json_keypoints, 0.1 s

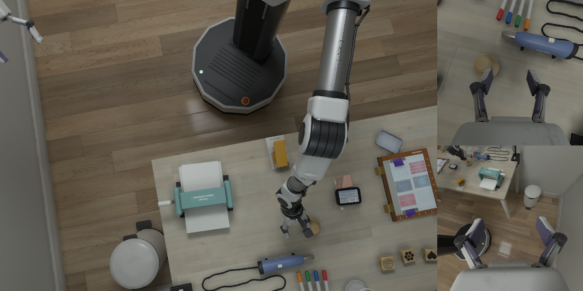R 640 -341 449, 32 72 -62, 88 -46 -7, 96. L 619 605 89, 36 57 -74, 85 -53 0, 67. Camera 628 264 1246, -9 -5 -99, -56 83 1
{"right": {"points": [601.2, -426.5, 523.8, 588.4, -313.9, 453.6, 691.0, -367.3, 445.1]}, "left": {"points": [576.3, 537.0, 177.8, 656.0, 581.7, 88.8, 582.4, 627.9, 88.5]}}

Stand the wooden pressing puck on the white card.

{"right": {"points": [601.2, -426.4, 523.8, 588.4, -313.8, 453.6, 691.1, -367.2, 445.1]}, "left": {"points": [574.9, 538.6, 179.7, 654.6, 583.3, 90.6, 581.0, 629.4, 90.3]}}
